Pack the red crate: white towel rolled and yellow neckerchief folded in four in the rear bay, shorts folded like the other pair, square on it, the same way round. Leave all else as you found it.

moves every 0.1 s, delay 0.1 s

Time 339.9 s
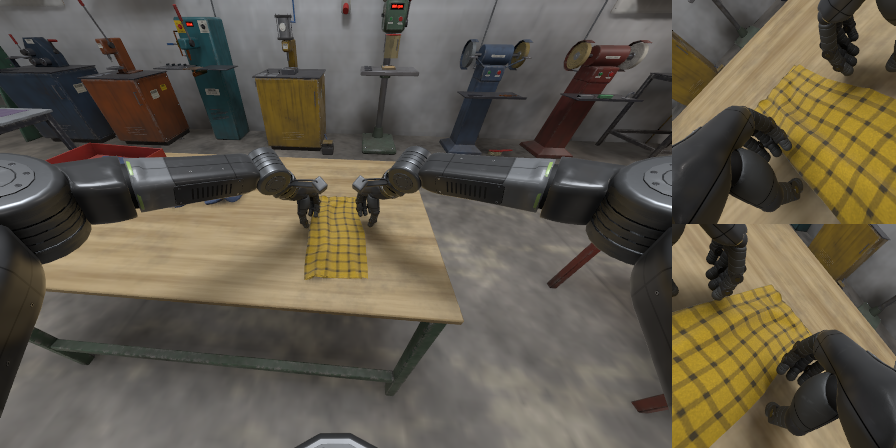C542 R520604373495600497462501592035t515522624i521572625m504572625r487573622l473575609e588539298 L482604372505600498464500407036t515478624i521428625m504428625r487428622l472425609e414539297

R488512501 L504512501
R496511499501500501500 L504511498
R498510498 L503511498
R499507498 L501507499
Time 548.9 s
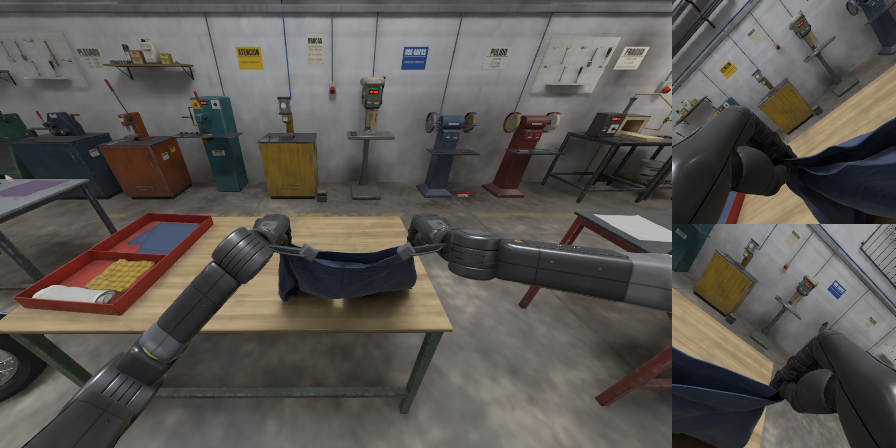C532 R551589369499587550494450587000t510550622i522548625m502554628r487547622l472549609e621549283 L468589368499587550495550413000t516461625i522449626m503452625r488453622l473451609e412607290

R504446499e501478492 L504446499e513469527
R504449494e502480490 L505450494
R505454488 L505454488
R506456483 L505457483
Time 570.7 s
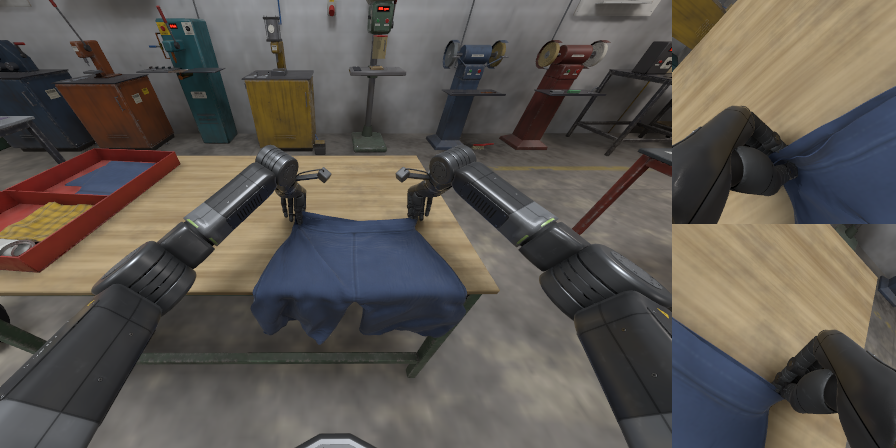C542 R559611382500598483494517598000t509550622i521545624m501555629r487547622l472549609e594571299 L473611380500598483496483402000t516461625i522449626m503452625r488453622l473451609e428575304

B549500500
B544500500
B537500500
B528500500
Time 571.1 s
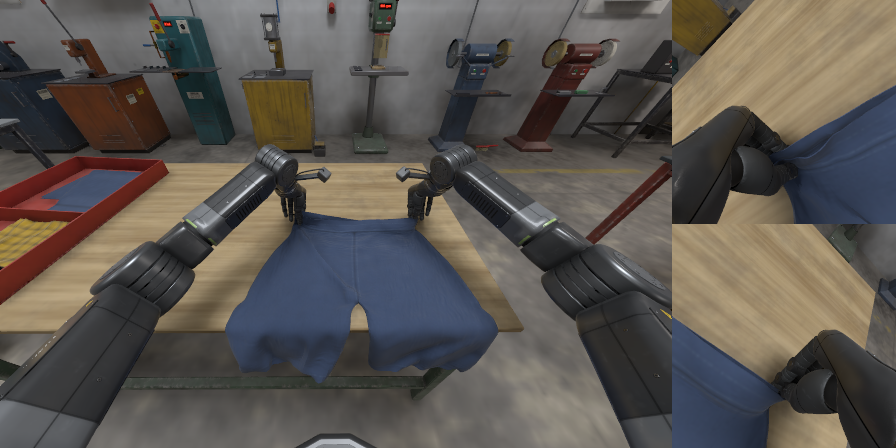C542 R559611381500598483494517598000t509550622i521545624m501555629r487547622l472549609e595570295 L473611379500598482496482402000t516461625i522449626m503452625r488453622l473451609e427575300

B516500501
hold
hold
hold
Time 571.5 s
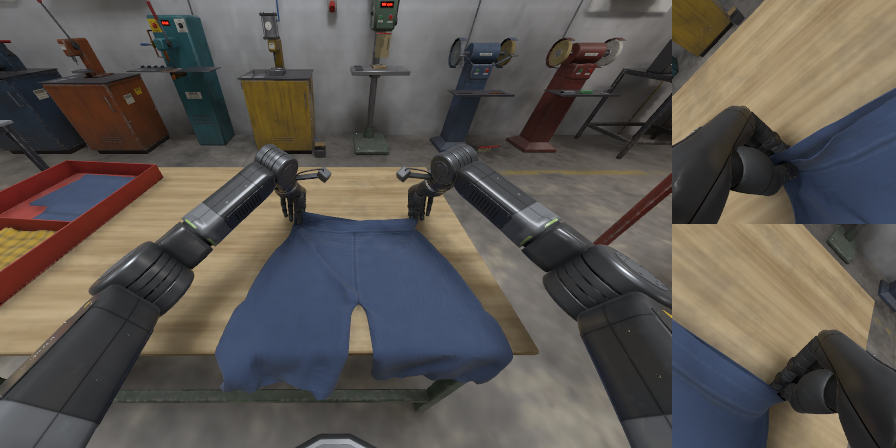C542 R559611380500598482494518598000t509550622i521545624m501555629r487547622l472549609e595570293 L473611379500598482496482402000t516461625i522449626m503452625r488453622l473451609e427575299

hold
hold
hold
hold
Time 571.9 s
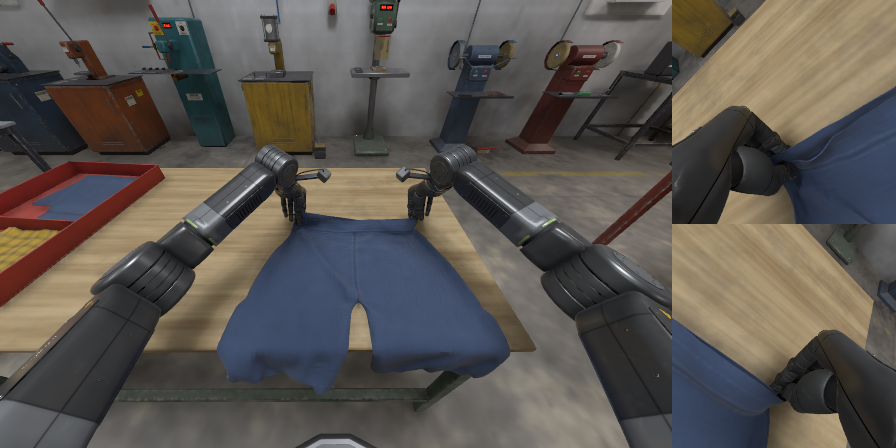C542 R559611381500598483494517598000t510550622i521543623m501555629r487547622l472549609e594571295 L473611380500598483496483402000t516461625i522449626m503452625r488453622l473451609e427575301

hold
hold
hold
hold
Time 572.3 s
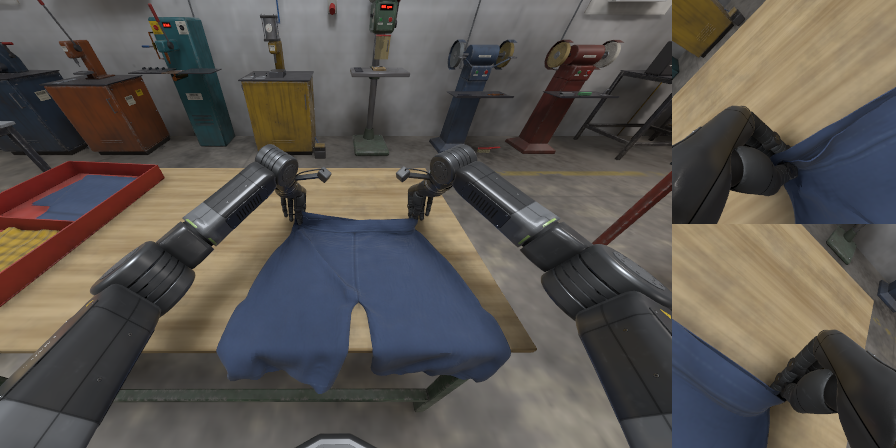C542 R559610381500598483494517598000t510550622i521543623m501555629r487547622l472549609e595570295 L473611380500598483496483402000t516461625i522449626m503452625r488453622l473451609e427575301

hold
hold
hold
hold
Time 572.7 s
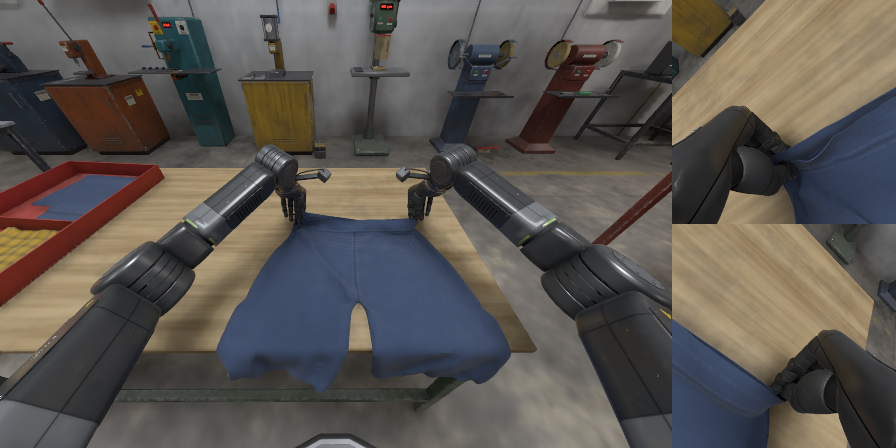C542 R559611381500598483494517598000t510550622i521543623m501555629r487547622l472549609e595570295 L473611380500598483496483402000t516461625i522449626m503452625r488453622l473451609e427575300

hold
hold
hold
hold
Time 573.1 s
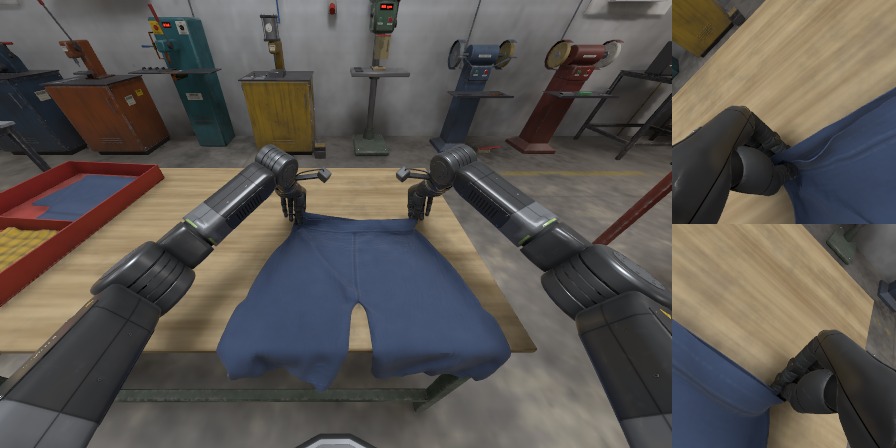C542 R559611381500598483494517598000t510550622i521543623m501555629r487547622l472549609e595570295 L473611380500598483496483402000t516461625i522449626m503452625r488453622l473451609e427575300

hold
hold
hold
hold
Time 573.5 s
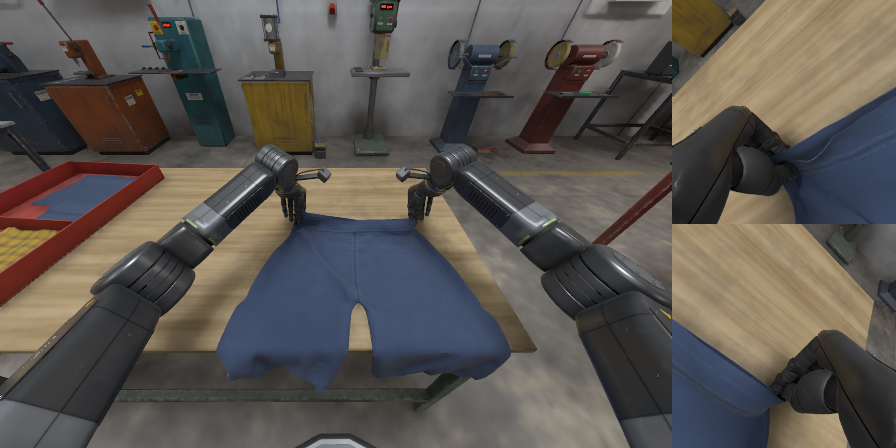C542 R559611381500598483494517598000t510550622i521543623m501555629r487547622l472549609e595570295 L473611380500598483496483402000t516461625i522449626m503452625r488453622l473451609e427575301

hold
hold
hold
hold
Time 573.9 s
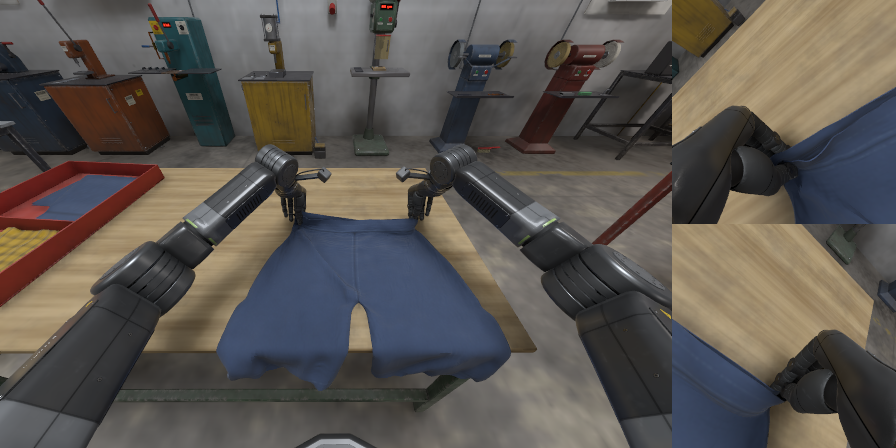C542 R559611381500598483494517598000t510550622i521543623m501555629r487547622l472549609e595570295 L473611380500598483496483402000t516461625i522449626m503452625r488453622l473451609e427575301

hold
hold
hold
hold
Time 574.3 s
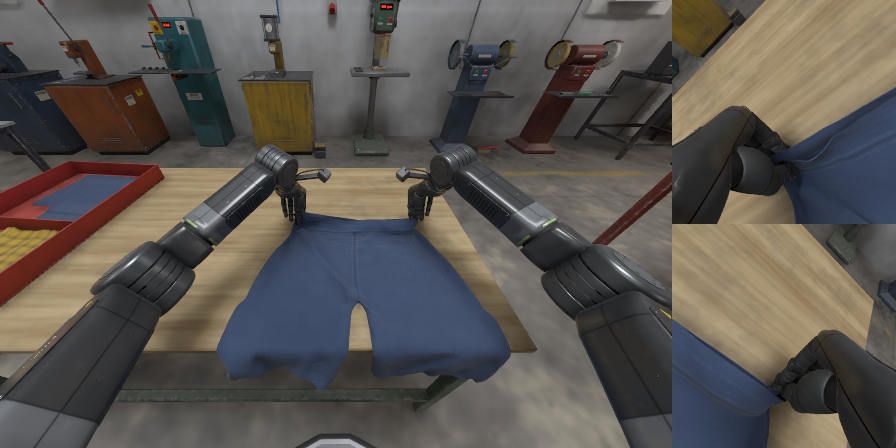C542 R559611381500598483494517598000t510550622i521543623m501555629r487547622l472549609e595570295 L473611380500598483496483402000t516461625i522449626m503452625r488453622l473451609e427575301

hold
hold
hold
hold
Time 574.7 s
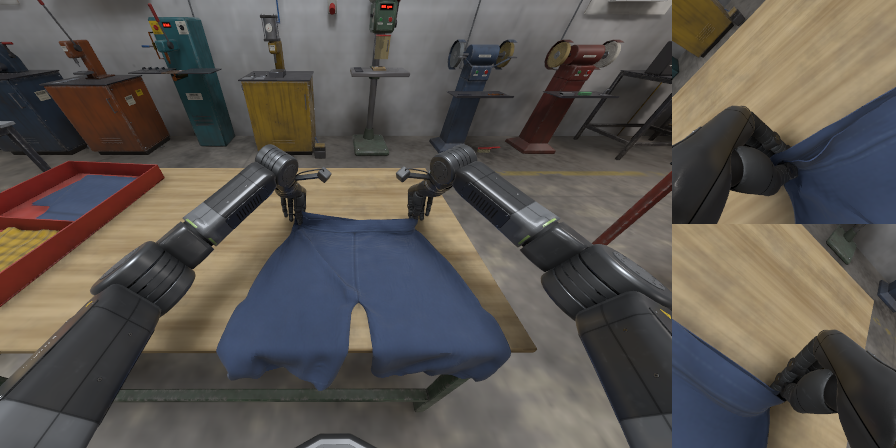C542 R559611381500598483494517598000t510550622i521543623m501555629r487547622l472549609e595570295 L473611380500598483496483402000t516461625i522449626m503452625r488453622l473451609e427575300

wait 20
R499499509502500500500 L499499509502500500500
R499499519505500500500 L499499519505500500500
R499499525506500500500 L499500526506500500500
R500500525506500500500 L499500526506500500500
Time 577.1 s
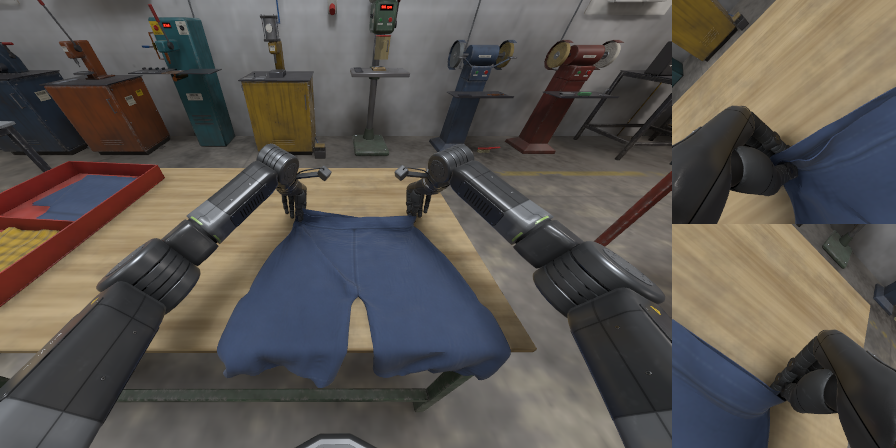C542 R559611386500599486494514599000t510550622i521543623m501555629r487547622l472549609e592570297 L473611385500599486496486401000t516461625i522449626m503452625r488453622l473451609e430574301

R500499526506499500500 L500499526506500500500
R500499525507499500500 L499499525507500500500
R499499522509500500500 L499499522509500500500
R499499520511500500500 L499499520511500500500
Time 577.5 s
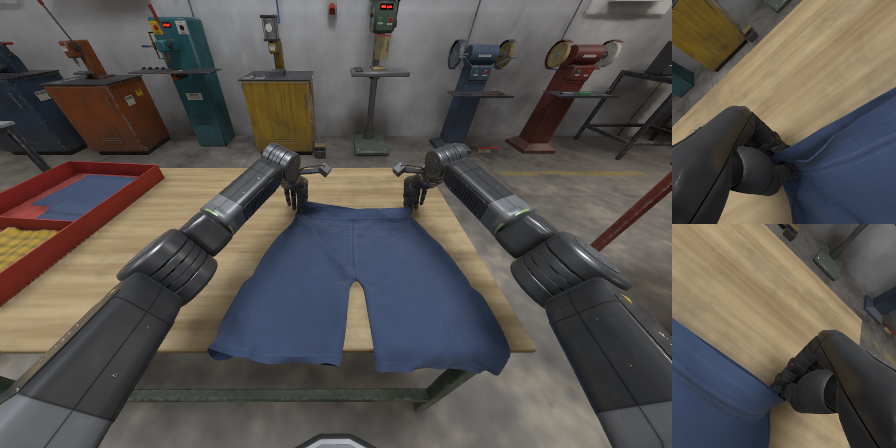C542 R559611397500600494493506600000t510550622i521543623m501555629r487547622l472549609e584569300 L473611396500600494496494400000t516461625i522449626m503452625r488453622l473451609e437571303

R500499518512500500500 L499499518512500500500
R500499518512500500500 L499499518512500500500
R500499518512500500500 L499499518512500500500
R499499518512500500500 L499499518511500500500
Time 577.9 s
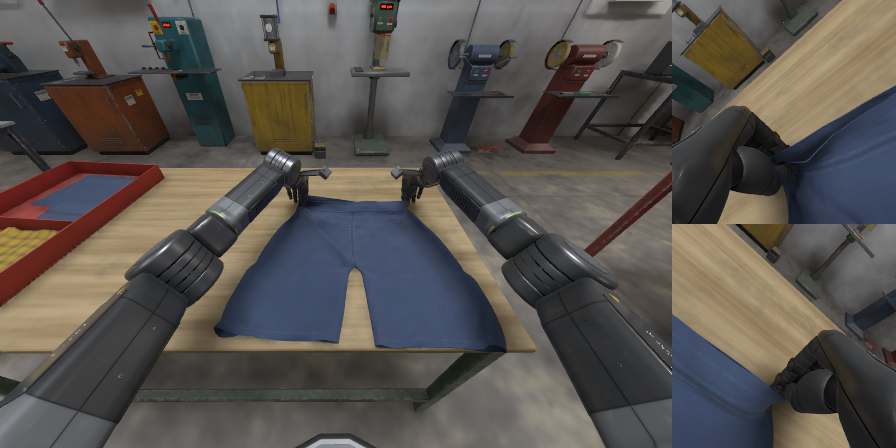C542 R559611406500599510493490599000t510550622i521543623m501555629r487547622l472549609e582570301 L473611405500600510496510401000t516461625i522449626m503452625r488453622l473451609e440571303

R499499518511500500500 L499500518511499500500
R499499517511500500500 L499499517511499500500
R500498511 L499499510508500500500
L499498503
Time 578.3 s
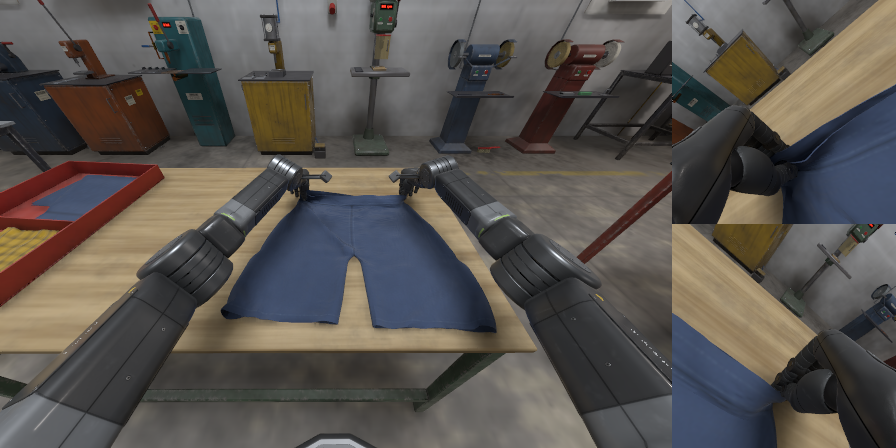C542 R558611414499597525493475597000t510551622i521543623m501555629r487547622l472549609e578572302 L473612413500597524496524403000t516461625i522449626m503452625r488453622l473451609e444571303

hold
hold
hold
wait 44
R499500499501500500500t510531481i498484491m504481490r500501500l500501500 L499500499t505460477i496526487m502511494r500499500l499499500
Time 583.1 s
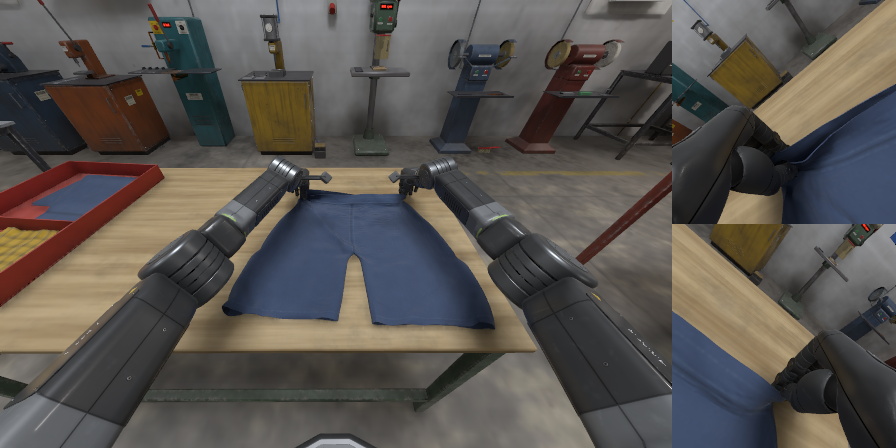C542 R559611415499597525493475597000t510551621i521543623m501555629r487547622l472549609e577572302 L473611413500597526496526403000t516461625i522449626m503452625r488453622l473451609e444572303

R499501499t508515491i499496497m503490493r500506501l499505500 L499501499t503475488i498513494m501502497r499493500l499495500
R500502499t505491501i501512502m502505498r500512500l499511501 L499502499t500498497i499496499m500489500r499483502l499488501
R500501499t505478503i501520503m501509497r500515500l500516500 L499502499t499510500i499487500m500484501r500485500l500482501
Rt506475504i501523503m502508496l501513500 Lt499513501i500485500m501485501r501489499l501488500
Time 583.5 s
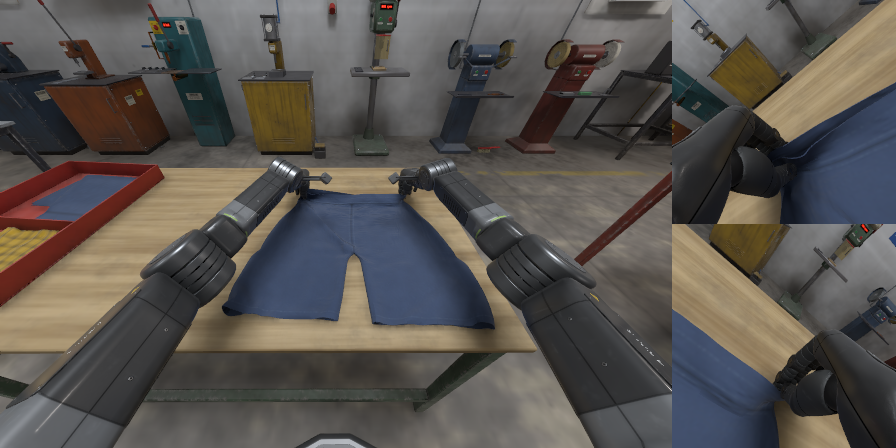C542 R559612415499597526493474596000t510551620i521544622m503560628r487556622l471557610e577572302 L473612414500597526496526403000t515460623i521444626m503445625r487441623l472442610e445571303

R499499499t508471506i500525504r500507500l501506499 Lt499513501i500490499m501492500r501496499
Rt504486502i499511501m500501499l500502500 Lt500504500i500498499l500499499
R498498498501500500500t500498500i500501500l500501500 L500497498501500500500m500501500
R499496500504500500500t499502500i500496500m500499501 L499496500505500500500i500502500m500501500
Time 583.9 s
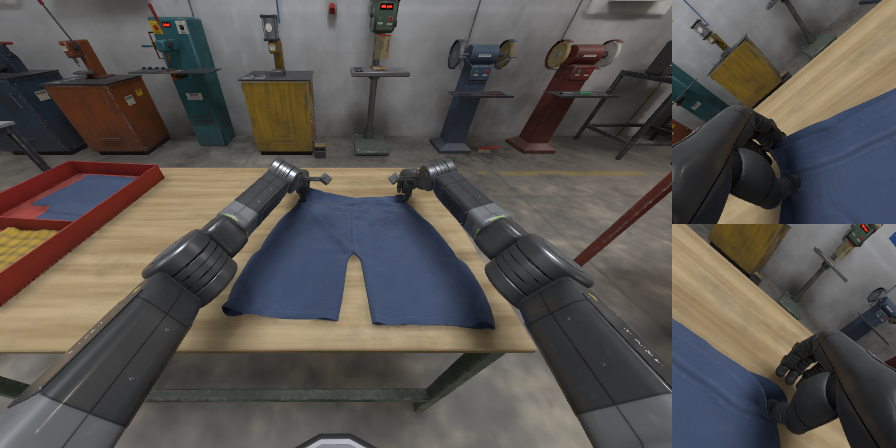C542 R559613415499597526493474596028t516524625i521569626m504566625r487565622l472567609e576572302 L473613414500597526496526403024t515472624i521434625m504434625r488435622l472433609e445571303

R499494503508500500500t499503500 L499494503509500500500t500496500i499500500r500504500l500503500
R499493504511500500500t499503500 L499493504511500500500t501491498i500502499m500501499
R499492504512500500500 L500492504511500500500t501489497i500503499m500502499
R500488503510500500500 L500489503509500500500t501493498l500502500
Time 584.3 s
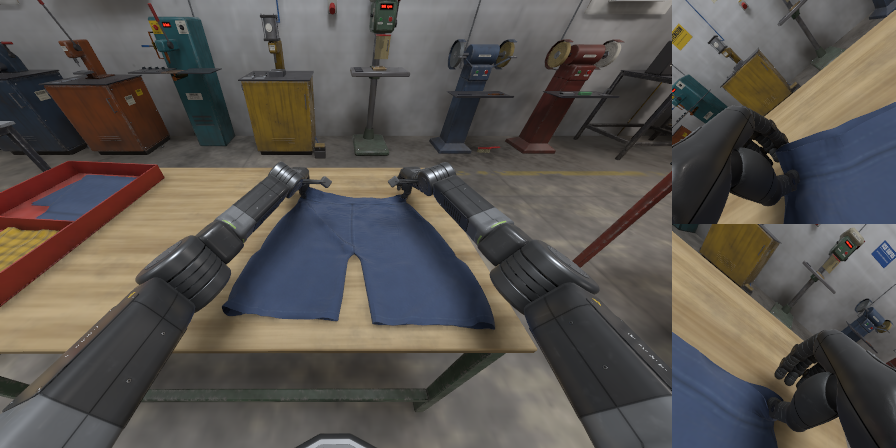C542 R559611417499593537493463593022t515528624i521565626m504565625r487566622l472567609e579574301 L473611416500593537496537407015t516466623i521436624m504436625r488438622l472436609e442574302

R499484502509500500500e505499499 L499485502508500500500t500498500i500501500r500501500
R500481502508500500500e506497499 L499482501508500500500t500501501
R499481500506500500500e505497499 L499481499507500500500t499502501i500499500e492498500
R499478493500500500500 L497478493501500500500t499509502i500498501m500498501r500496500l500495500e488493501
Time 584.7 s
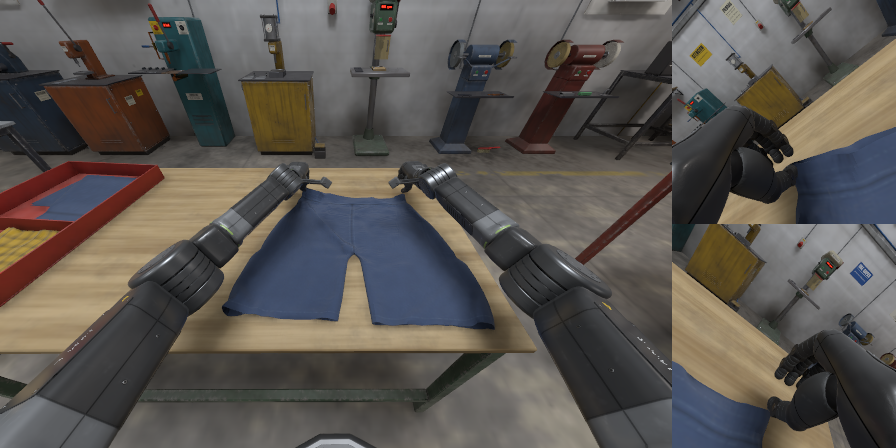C542 R559605420499588548493452588021t515529624i521565626m504565625r487566622l472567609e582575299 L473605418499588548496548412011t516463623i521437624m504437624r488439622l472438609e439576302

R499473485495500500500 L495472486495500500500
R499470480491500500500 L494471480491500500500
R498473479490500500500 L493473478490500500500
R495479477489500500500 L488480473489500500500
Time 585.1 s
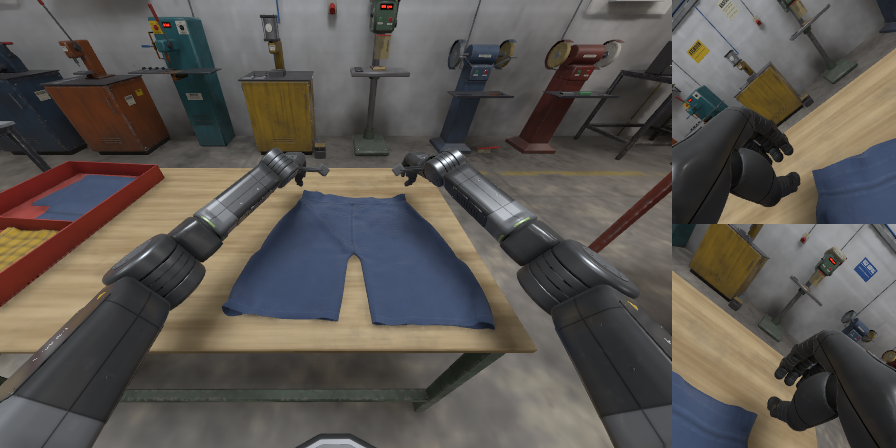C542 R558595414499591541494459591021t515529624i521565626m504565625r487566622l472567609e587571298 L471595413499591542496542409021t515471624i521435625m504435625r488435622l472433609e432573302

R492487474489500499500 L481487467488500500500
R489492473489500500500 L477492463489500500500
R489492472489500500500 L476493462489500500500
R489492472489500500500 L477493462489500499500e470496490
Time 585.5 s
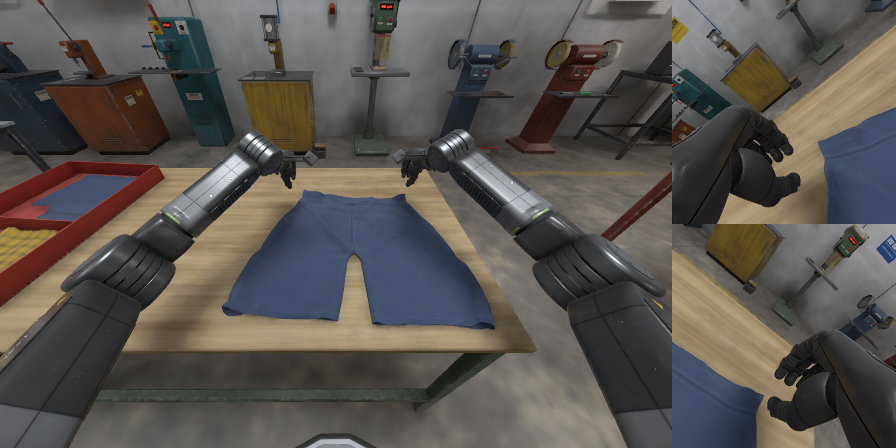C542 R555590404500596527494473596021t515529624i521565626m504565625r487566622l472567609e591567298 L464590399499596528496528404021t515471624i521435625m504435625r488435622l472433609e421571300

R490492472489500500500 L477492462488500499500
R491492473489500500500 L477492463488500500500
R490492473488500500500 L477492463488501500500
R489492473488500500500 L478493463488501500500
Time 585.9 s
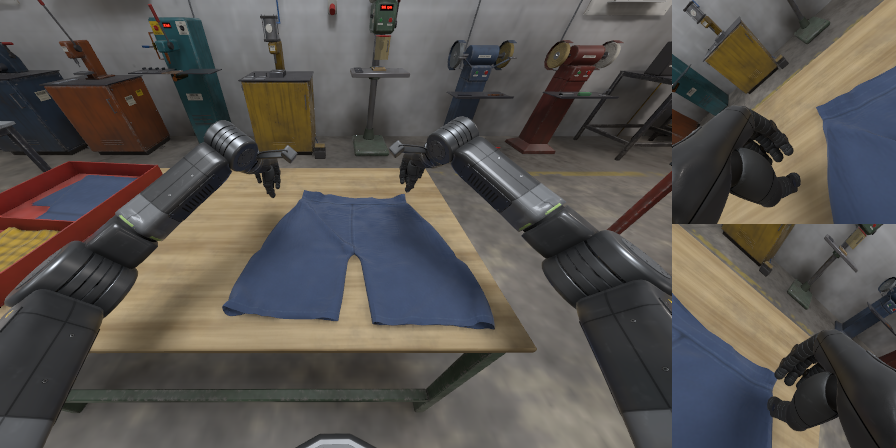C542 R552588392500599512494488599021t515529624i521565626m504565625r487566622l472567609e593565297 L455588384500599512496512401021t515471624i521435625m504435625r488435622l472433609e409570295

R490493475490500500500e499490502 L479494465489500500500
R494495483493499500500 L486496477
L494497490497500500500
R500499498499500500500
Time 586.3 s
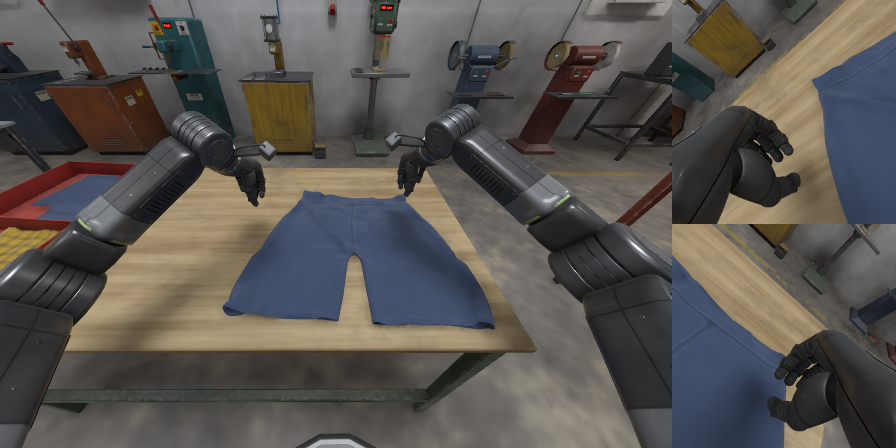C542 R549586384500600500493500600021t515529624i521565626m504565625r487566622l472567609e594562298 L449586373500600501496501400021t515471624i521435625m504435625r488435622l472433609e402569291

hold
R500499499
hold
R500499499
R501500500 L501498499
hold
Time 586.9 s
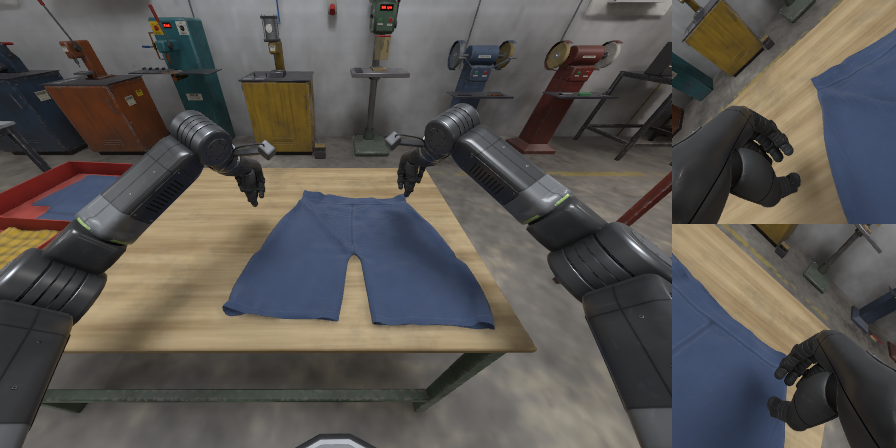C542 R548586384500600500493500600021t515529624i521565626m504565625r487566622l472567609e593562298 L448586373500600500496500400021t515471624i521435625m504435625r488435622l472433609e401568291

L501499499
hold
hold
B499498500
B498490500
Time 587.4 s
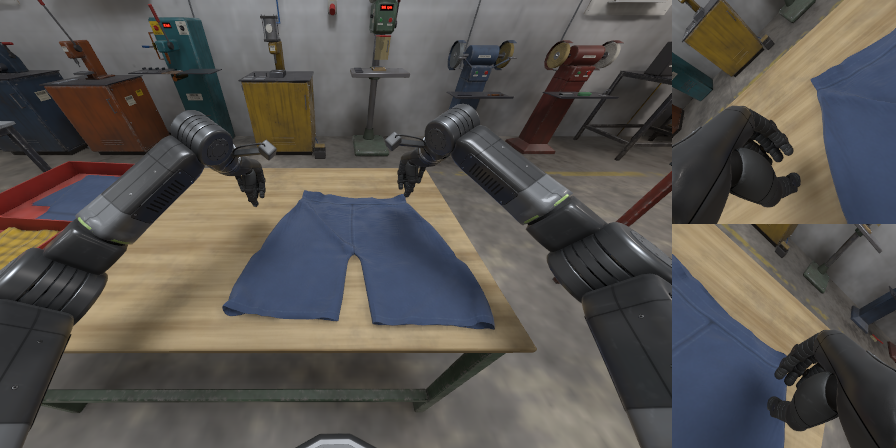C542 R549586384500600500493500600021t515529624i521565626m504565625r487566622l472567609e593562297 L449586373500600500496500400021t515471624i521435625m504435625r488435622l472433609e402568291

B496479500
B493468500
B491459500
B489450500
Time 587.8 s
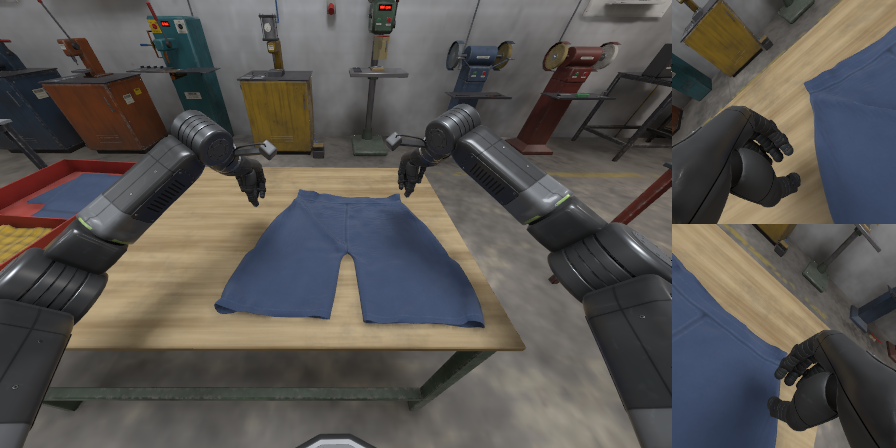C542 R549586384501600500493500600021t515529624i521565626m504565625r487566622l472567609e597562297 L449586372500600500496500400021t515471624i521435625m504435625r488435622l472433609e405568291

B487443500
B486439500
B486435500
B486433500
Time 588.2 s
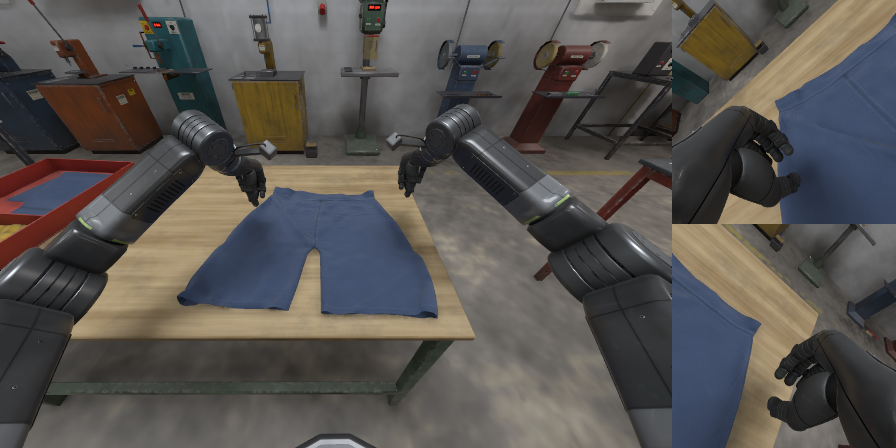C542 R549586384500600500493500600021t515529624i521565626m504565625r487566622l472567609e594562297 L449586372500600500496500400021t515471624i521435625m504435625r488435622l472433609e402568291

L501499499 B485434499
B486437499
B487442500
B488446500
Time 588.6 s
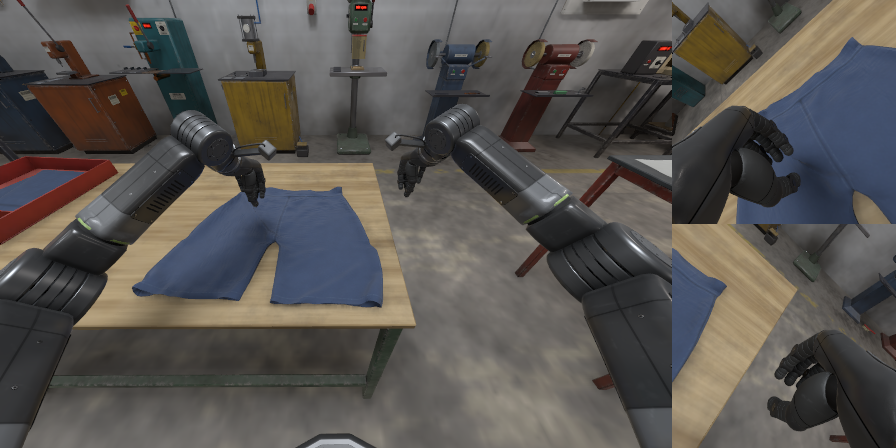C542 R548586384500600500493500600021t515529624i521565626m504565625r487566622l472567609e592562298 L448586372499600500496500400021t515471624i521435625m504435625r488435622l472433609e401569291

B490454500
B492463500
B494474500
B496484500
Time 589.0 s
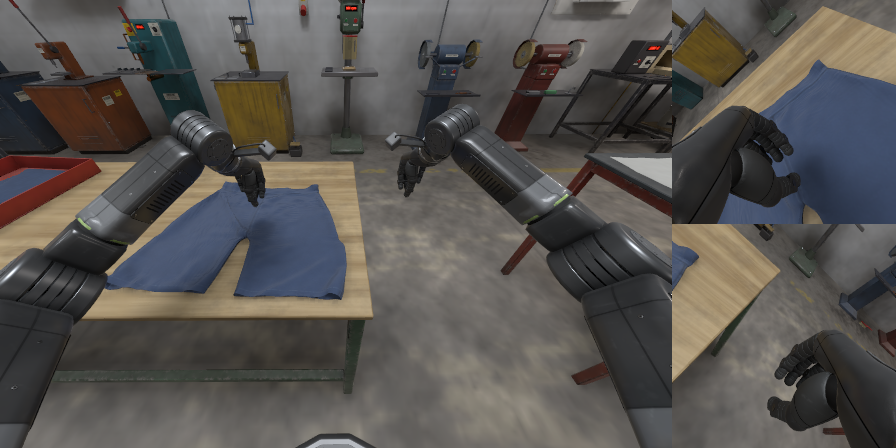C542 R548586384500600500493500600021t515529624i521565626m504565625r487566622l472567609e592562298 L448586373499600500496500400021t515471624i521435625m504435625r488435622l472433609e400569292

hold
B501497503
B501493507
B502487512
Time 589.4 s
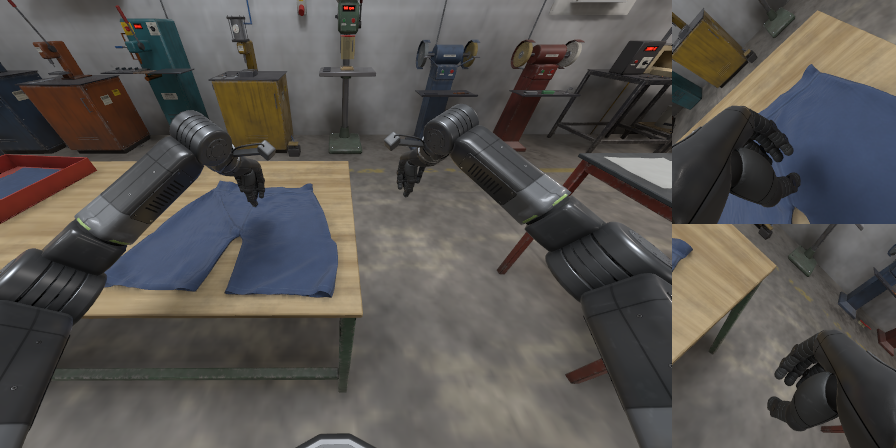C542 R548586384500600500493500600021t515529624i521565626m504565625r487566622l472567609e593562298 L448586373500600500496500400021t515471624i521435625m504435625r488435622l472433609e401569291

B502482516
B503477520
B503473524
B504468529
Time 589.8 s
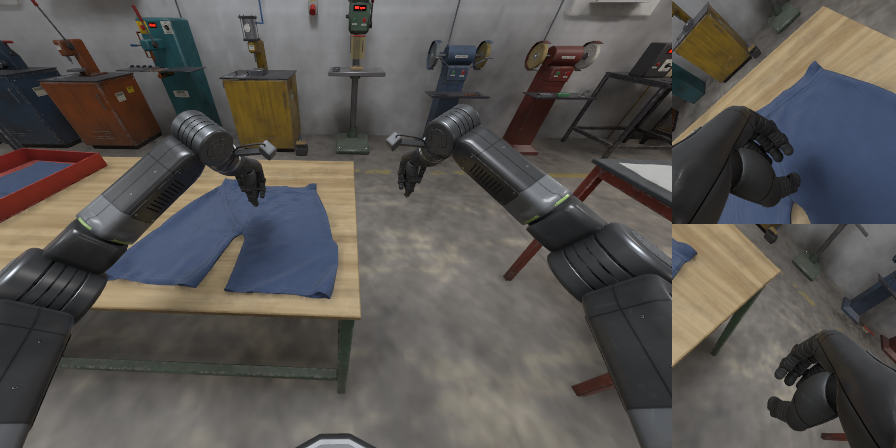C542 R549586384500600500493500600021t515529624i521565626m504565625r487566622l472567609e594562298 L449586372500600500496500400021t515471624i521435625m504435625r488435622l472433609e402568291

B505464533
B506460537
B507457540
B508453544
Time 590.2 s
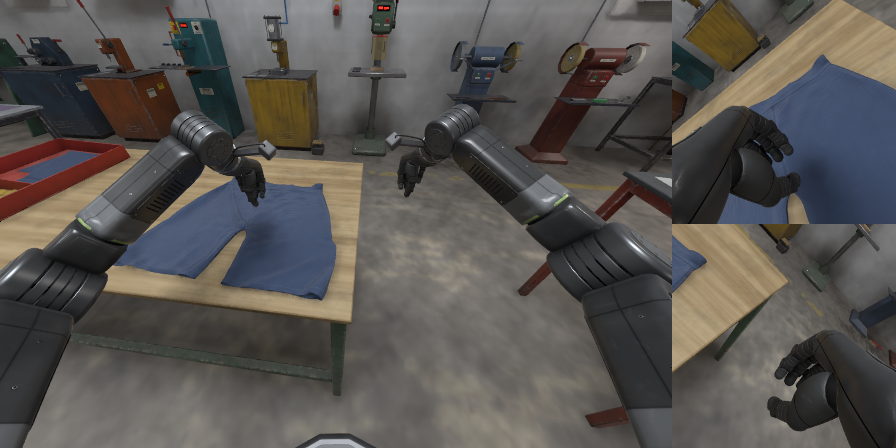C542 R549586384500600500493500600021t515529624i521565626m504565625r487566622l472567609e595562299 L449586373500600500496500400021t515471624i521435625m504435625r488435622l472433609e403569290

B508448548
B508445551
B509442553
B510440555
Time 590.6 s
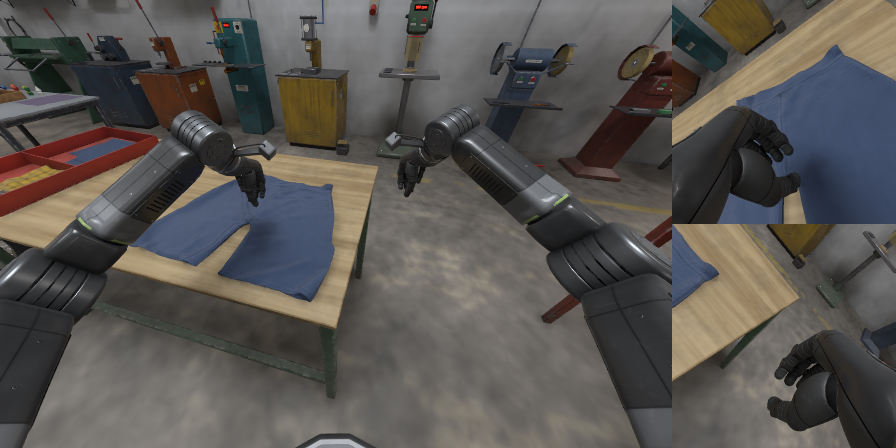C542 R549586384500600500493500600021t515529624i521565626m504565625r487566622l472567609e593562298 L449586373500600500496500400021t515471624i521435625m504435625r488435622l472433609e402569291

B511437558
B511434561
B512432563
B512430565
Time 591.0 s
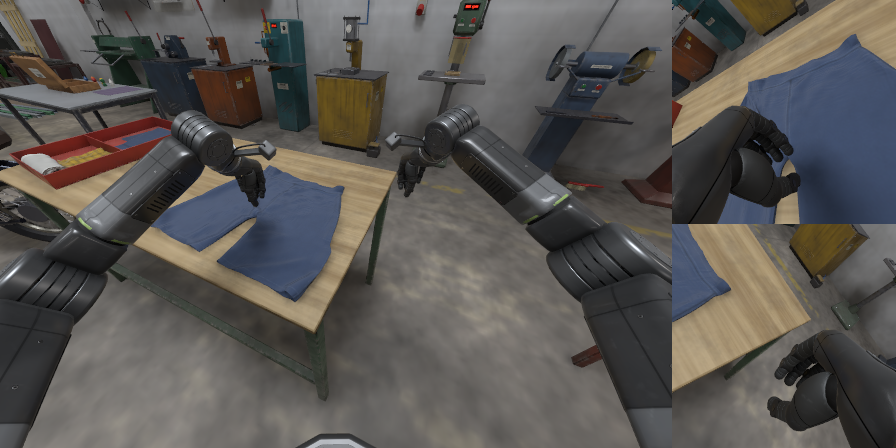C542 R549586384500600500493500600021t515529624i521565626m504565625r487566622l472567609e593562298 L449586373500600500496500400021t515471624i521435625m504435625r488435622l472433609e402569291

B513429566
B513427568
B513427568
B513427567
